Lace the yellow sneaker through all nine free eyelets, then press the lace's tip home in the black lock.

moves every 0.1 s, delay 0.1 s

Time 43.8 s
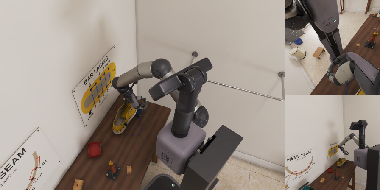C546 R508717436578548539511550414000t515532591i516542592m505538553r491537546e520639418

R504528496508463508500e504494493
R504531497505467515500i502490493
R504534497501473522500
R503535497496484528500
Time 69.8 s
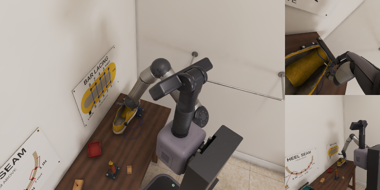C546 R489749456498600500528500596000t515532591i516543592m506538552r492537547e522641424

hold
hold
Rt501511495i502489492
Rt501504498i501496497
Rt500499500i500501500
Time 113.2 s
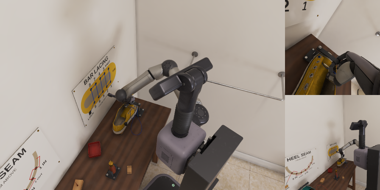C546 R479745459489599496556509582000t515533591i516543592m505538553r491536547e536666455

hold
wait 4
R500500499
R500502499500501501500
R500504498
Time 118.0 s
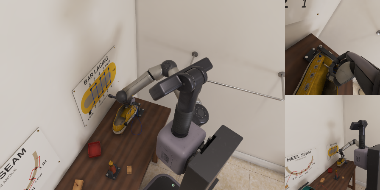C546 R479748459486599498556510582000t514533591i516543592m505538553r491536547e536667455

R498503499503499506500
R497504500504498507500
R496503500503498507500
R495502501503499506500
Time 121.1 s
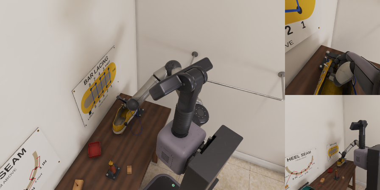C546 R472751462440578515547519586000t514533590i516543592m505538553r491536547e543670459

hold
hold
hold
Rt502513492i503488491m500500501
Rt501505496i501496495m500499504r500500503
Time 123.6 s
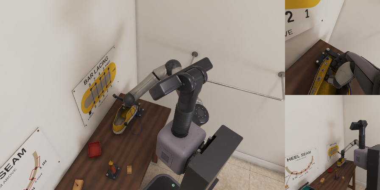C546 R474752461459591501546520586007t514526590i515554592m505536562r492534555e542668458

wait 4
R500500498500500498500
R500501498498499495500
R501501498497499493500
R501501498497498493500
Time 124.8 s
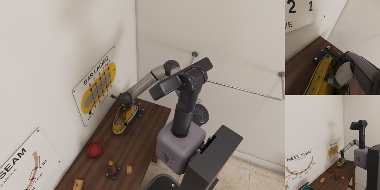C546 R475753461470595495546519586007t514526590i515554592m505536562r492534555e539668457

R500499499
Rt500503500i500495500
Rt500504500i501495500
Ri501495500
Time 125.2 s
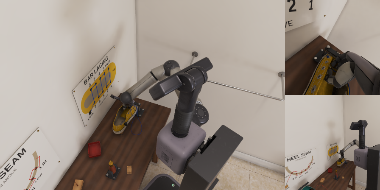C546 R475753461470595495547519586003t514528590i515550592m505536562r492534555e539668457

Rt500503500i501494500
Rt500502500i500495500
Rt500502500i500495499
Rt500503500i501495499
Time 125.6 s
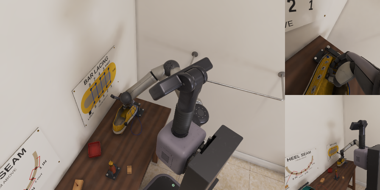C546 R475753461470595495547520586000t514530591i516545592m505536562r492534555e539668457

Rt500504500i501495499
Rt500504500i501496499
Rt500503498i500497498
Rt501509495i501492494m500500499r500500498
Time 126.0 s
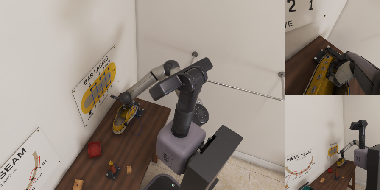C546 R475753461470595495547520586000t514532592i516543592m505536562r492534555e539668457

Rt502514491i503487490m500500497
Rt502516490i503486489r500500498
Rm500500497r500500498
R500499499501500500500m500500497r500500498
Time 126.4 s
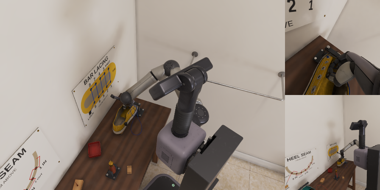C546 R475753461470595495547520586000t514532591i516542592m505536559r492534553e539668457

R499499499503501505500r500500498
R498498500506502510500m500500497r500500498
R498498501508503514500
R498498501509503516500m500500497r500500498
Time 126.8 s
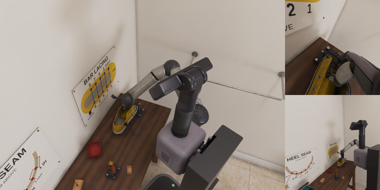C546 R474752461461592501546519587000t514532591i516542592m505536555r492534550e541668457

R498498501509503517500
R497497501509503517500
R497497500508504516500m500501499r500501498
R497498500507503513500i503487490
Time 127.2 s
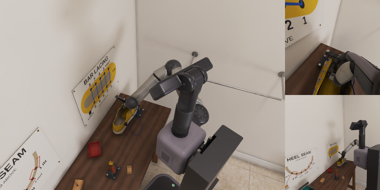C546 R472751462444582512546519587000t514534590i516541591m505537553r492534549e542669458

R498499499504502509500
Rr500501499
Rm500501500r500501499
hold
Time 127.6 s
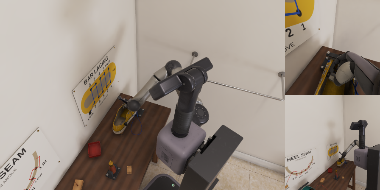C546 R472751462438577516546520587000t514534590i516541591m505537553r492536547e542670459

hold
hold
hold
Rt502512492i502489491r500500501
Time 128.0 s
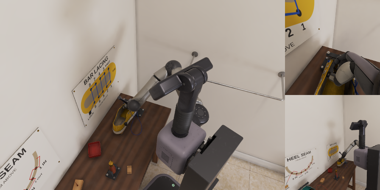C546 R472751462438577516546520587000t514534590i516541591m505538553r492536547e542670459

Rt501505496i501497496m500500503r500500503
Rt500496499i499507499m500497506r500499504
Rt500493500i498511500m500500507r500498507
Rm500500505r500498507
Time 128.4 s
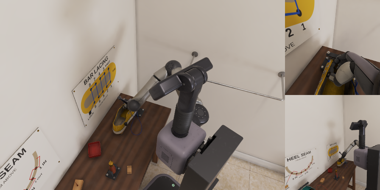C546 R472751462438577516546520587000t514531589i516546590m506536558r492535551e542670459

Rm500500502r500499506
Ri500502501m500500502r500500504
Rr500500503
Rm500500502
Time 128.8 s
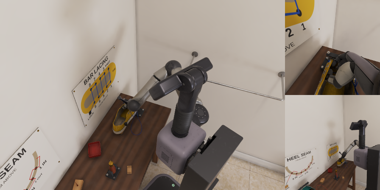C546 R472751462438577516546520587005t514527590i515552592m506537561r492534557e542670459

R500499500501500500500r500500501
hold
hold
R502498498499500498500r500500499
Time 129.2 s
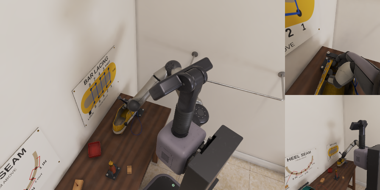C546 R472751463438577516546519587005t514527590i515552592m506537562r492534558e542670459

R504495497498501494500r500500498
R506490497496502488500
R507485497494502483500r500500498
R505483496492502479500
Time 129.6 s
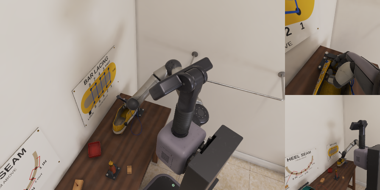C546 R474749462448584514550517585005t514527590i515552592m506537562r492534556e542667457

R502484497491503478500
R496488498491503478500
R488493501491503478500
R483498502492502480500
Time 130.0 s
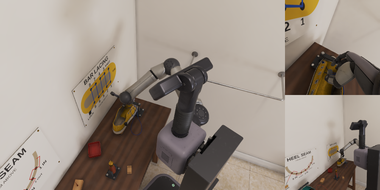C546 R474745462472596506557511582005t514527590i515552592m506537562r492534555e536664454

R484500501494502484500
R489501500496501490500
hold
R499500499499500498500
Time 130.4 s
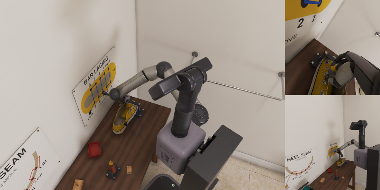C546 R470745462487599500559508580005t514527590i515552592m506537562r492534555e529667451

R500499499
hold
hold
hold
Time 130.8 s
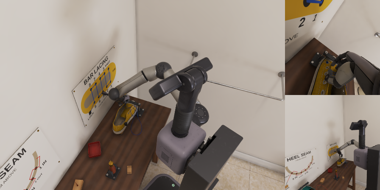C546 R470745462488599499559508580005t514527590i515552592m506537562r492534555e528667451

hold
hold
R502495499500500501500t500499500
R505493499499499503500
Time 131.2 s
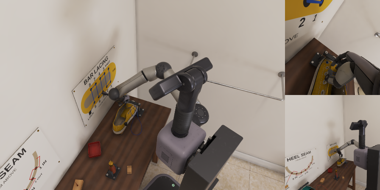C546 R470745462488599499559508580005t514527590i515552592m506537562r492534555e529667451

R510494499494495508500
R515498500489491514500e546499521
R518500500485488519500e559505525
R518501500485488520500
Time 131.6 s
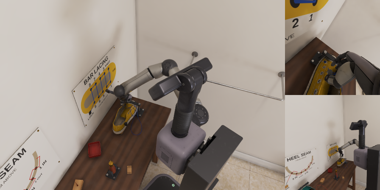C546 R474744462474596487550524583006t514526590i515552592m506537562r492534555e542666457

R514501499487490517500
R509501499491493512500
R504500499495496507500
hold
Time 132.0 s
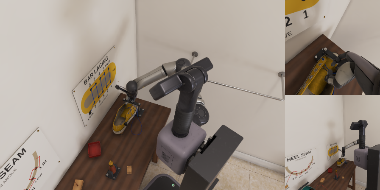C546 R478744461461588473536542583006t514526590i515552592m506537562r492534555e556669461

R500499499499499501500
hold
hold
hold
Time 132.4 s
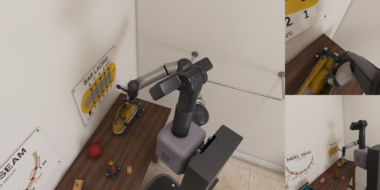C546 R478744461460587471535543583006t514526590i515552592m506537562r492534555e557669461

hold
hold
R499501498503499495500
R498503497506498490500
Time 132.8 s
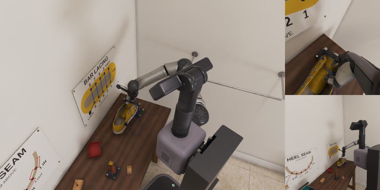C546 R478744461461588472535542583006t514526590i515552592m506537562r492534555e556669461

R496506496509496484500
R495507495512496479500
R494508495513495476500
R494508495513495476500
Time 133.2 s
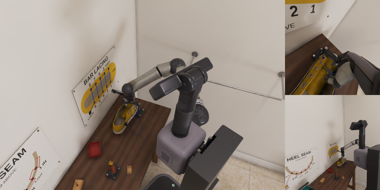C546 R477747461484597482539523589006t514526590i515552592m506537562r492534555e543667458

R495510495513495477500
R496510495512495480500
R497513496508496485500
R499514498505498492500
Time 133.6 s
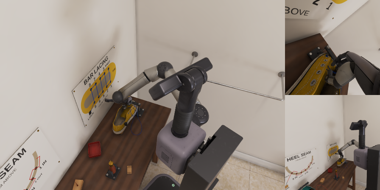C546 R476751460509599496536501593006t514526590i515552592m506537562r492534555e528668451

R500514500
R502511501501500499500
R502509502
R502507502t500504500i500496500
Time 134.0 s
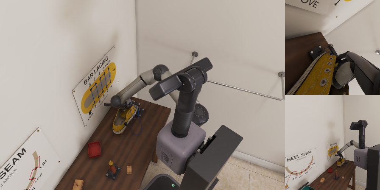C546 R477755461512599497536498593006t514526590i515552592m506537562r492534555e525671451

Rt500505500i500495500
hold
R502502498t500503500i500496501
Rt500502500i500497501
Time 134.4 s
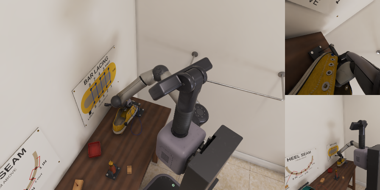C546 R477756461512599498536498593000t514530590i516547590m506537562r492534555e525672451

Rt500503500i500497501
Rt500503500i499502501
Rt500504500
Rt500504500
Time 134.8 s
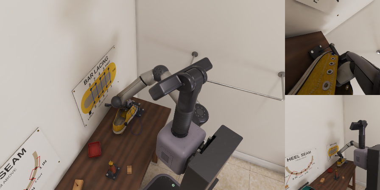C546 R477757461512599497536498593000t514534590i516546591m506537562r492534555e525672451

Rt500504500
Rt500504500
Rt500504500
Rt500502500
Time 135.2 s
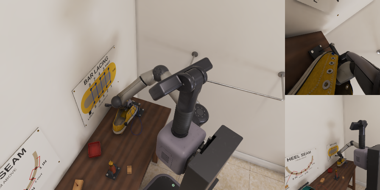C546 R477757461512599497536498593000t514537591i515548592m506537562r492534555e525672451

Rt502508494i502491495m500500499r500500499
Rt504516487i504483489m500500497r500500498
Rt505522480i505478483r500500497
Rm500500497
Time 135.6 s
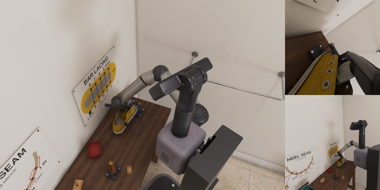C546 R477757461512599497536498593000t515538591i516546591m506537560r492534554e525672451

Rm500500497r500500498
Rr500500498
R500499499m500500497r500500498
Rr500500498
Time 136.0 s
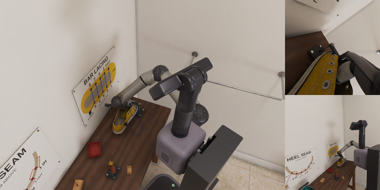C546 R477757461512599497536498593000t515538590i516546591m506537557r492534551e525672451

Rm500500497r500500498
Rr500501498
Rm500500498r500501498
R500496498m500501498
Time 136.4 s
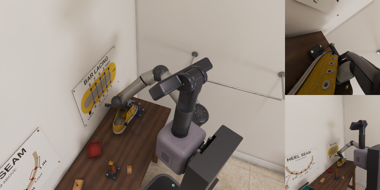C546 R477757461512599497536498593000t515538590i516546591m506537554r492534549e526672451

R501492497500500501500r500501499
R503487496500501505500r500501499
R505483496501502512500
R506482495501503518500r500501499
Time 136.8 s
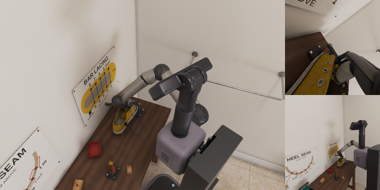C546 R478753460506600497537500593000t515538590i516546591m506538553r492536547e529669452

R507482495502504522500
R506485495502504520500
R504488496501504516500
R502493497500502510500i505479483
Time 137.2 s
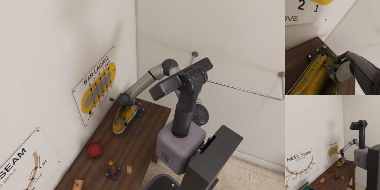C546 R479748459482598500540507591000t515539590i516546591m506538553r492536547e539664455

hold
hold
R500499499
hold
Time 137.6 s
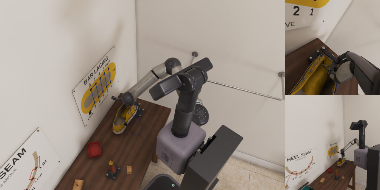C546 R479747459478598500540509591000t515539590i516545591m506538553r492536547e540664456

hold
hold
Rt505522481
hold
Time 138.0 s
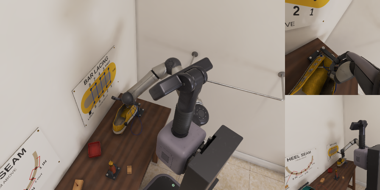C546 R479747459478598500540509591000t515539590i516545591m506538553r492536547e540663456

hold
Rt505521481
hold
R500499499499500501500t505520482i505480484
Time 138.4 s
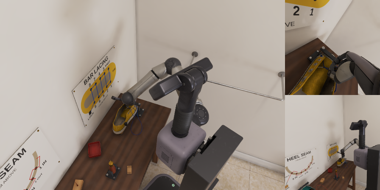C546 R479747459478598500540509591000t515539590i516545591m506538553r492536547e540663456

R500498500495498503500t503511489i503488490m500499503r500499503
R501497502490496506500t500495498i500501498m500499507r500499504
R502497505484493509500t500486501i499510501m500500507r500497506
R502496507480491511500t500486501i499511502m500500504r500498506
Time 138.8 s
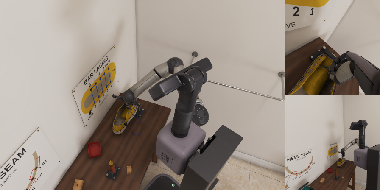C546 R479746459473596489536521591000t515534589i516547590m506537558r492535551e547664458

R501496508478491512500t500490501m500500502r500499505
R501496507479491511500i500503501m499499503
R501497505483493509500t500499500
R500498503488495506500i500499500
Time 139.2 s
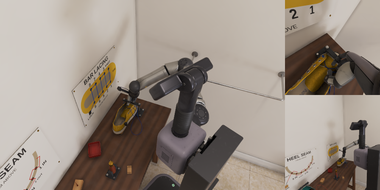C546 R479745461464585462522547586008t515524590i515555592m505536562r492534555e560669462

hold
Rt500501500
R500499499
Ri500499500
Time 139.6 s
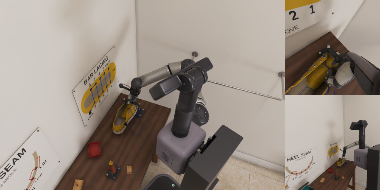C546 R479745461462582457519552583007t515525590i515554592m505536562r492534555e563670462

hold
hold
Rt500501500
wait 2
R498501498504499496500t500499500i500499499
R496503498509499491500t500503499i500496498m500501499r500500499e479497498
R493505497514498485500t500501500i500499500m500501500r500500501e463492494
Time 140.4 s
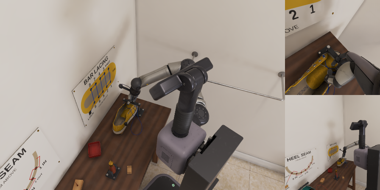C546 R479745461466585460520548585006t515526590i515553591m505536562r492534555e560670462

R491508496517497481500t500504499i500496499r500500499
R490509496519497478500t500507497i501493497m501500498r500500498
R491510496519497478500t500499500i500501500m500500501r500501500
R492511496517497481500t500497501m500500501r500500501
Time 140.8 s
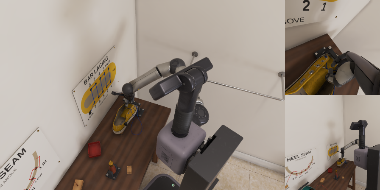C546 R477749461490597479526523594000t515531588i516548589m505537561r492534554e542667457

R493513496513498485500i499504502
R495513497508499491500
R498512498504499496500
R500508499
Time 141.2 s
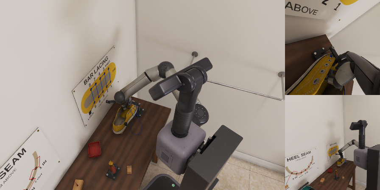C546 R475754461504599490526508596005t515527590i515552591m505537562r492534556e531668453

hold
hold
hold
hold
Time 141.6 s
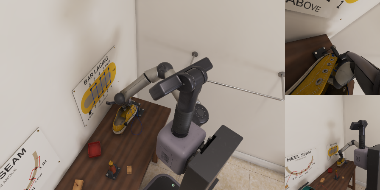C546 R476755461504600491526508596005t515527590i515552591m505537562r492534556e531669453

R500500499
R500501499
R500502499
R500503499
R500503500
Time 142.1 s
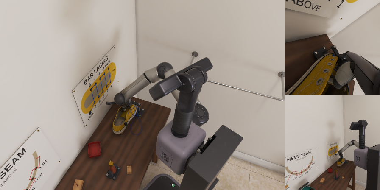C546 R476756461504599491526508596005t515527590i515552591m505537562r492534556e531669453

R501504500
R501503499
R501503499
hold
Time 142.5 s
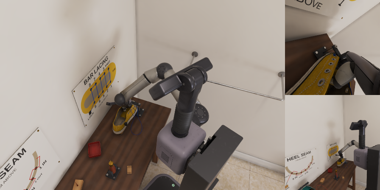C546 R476757461504600491526508596005t515527590i515552591m505537562r492534556e530670453

R500499499i500501501
hold
hold
hold
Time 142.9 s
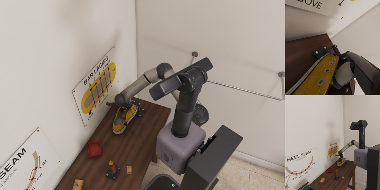C546 R476757461504600491526508596005t515526590i515552591m505537562r492534556e530670453

hold
Ri499501501
Rt500505500i500496500
Ri500495500
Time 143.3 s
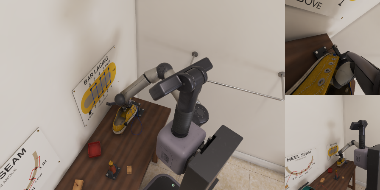C546 R476757461504600491526508596005t515526590i515552592m505537562r492534556e530670453

hold
Rt500503500i501495500
Rt500502500i501495500
Rt500502500
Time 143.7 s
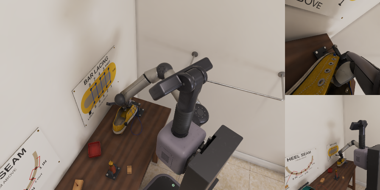C546 R476757461504599491526508596000t515531590i516546592m505537562r492534556e530670453

Rt500503500i501495499
Rt500504500i500496499
Rt500504500i500496499
Rt500504500i500496499
